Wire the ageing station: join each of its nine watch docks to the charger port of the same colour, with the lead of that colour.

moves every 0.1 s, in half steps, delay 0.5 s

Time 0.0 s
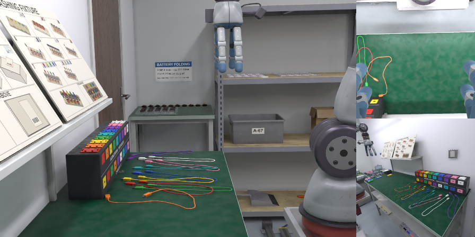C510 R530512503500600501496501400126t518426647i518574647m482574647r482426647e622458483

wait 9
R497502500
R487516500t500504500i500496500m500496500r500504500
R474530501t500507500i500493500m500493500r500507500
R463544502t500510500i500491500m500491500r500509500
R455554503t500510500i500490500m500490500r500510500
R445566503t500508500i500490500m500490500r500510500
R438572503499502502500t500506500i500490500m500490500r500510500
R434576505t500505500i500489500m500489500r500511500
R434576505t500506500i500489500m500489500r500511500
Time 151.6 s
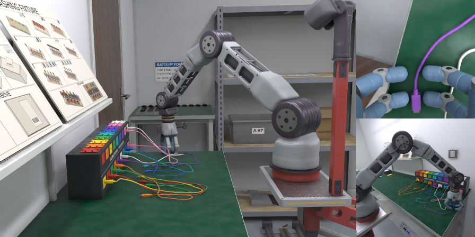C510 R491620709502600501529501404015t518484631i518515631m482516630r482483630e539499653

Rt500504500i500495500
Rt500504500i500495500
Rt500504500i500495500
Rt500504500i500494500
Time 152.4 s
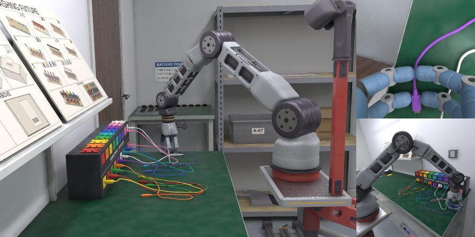C510 R491620709502600501529500404000t518492631i518506631m482513630r482486630e539499653

R500508500i500472477
hold
hold
hold
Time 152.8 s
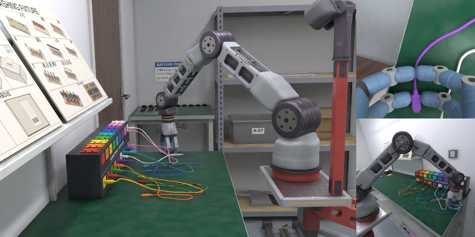C510 R491620709503600501529500404000t518493631i518507631m482512630r482487630e539499653

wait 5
R502506501
R510492503
R518474506
R516446505r500526481
R508430499500504500500
R492420484500510500500
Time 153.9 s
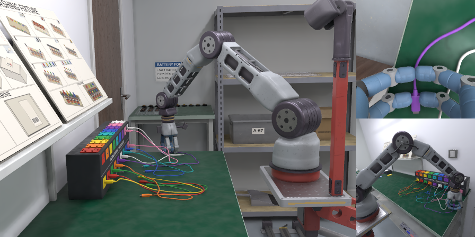C510 R491620709503600501529500404000t518494630i518506630m482511629r482487629e539499653

R474420465499516502500
R456432442499520502500
R443450426499520502500
R436462419499518502500
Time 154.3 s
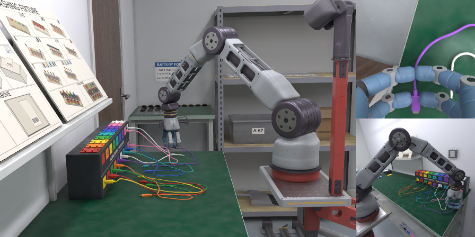C510 R494612710502600501529500404000t518493630i518506631m482511629r482487630e542495652

R439464418499518502500
R439464418499520502500
R441468422497520500500
R444476432497514500500
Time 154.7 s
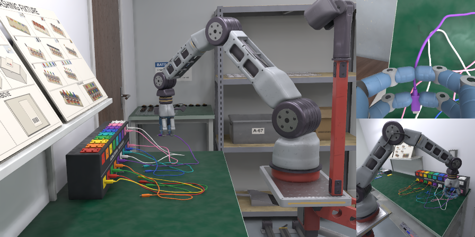C510 R487597700501600501517500401000t518493630i518506631m482511629r482487630e544487644

R448488446499510502500
R459506464
R471518483
R484516495
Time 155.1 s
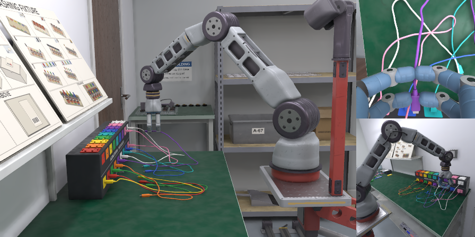C510 R473589683501600500502500400000t518493630i518506631m482511629r482487630e541483634

hold
hold
hold
hold
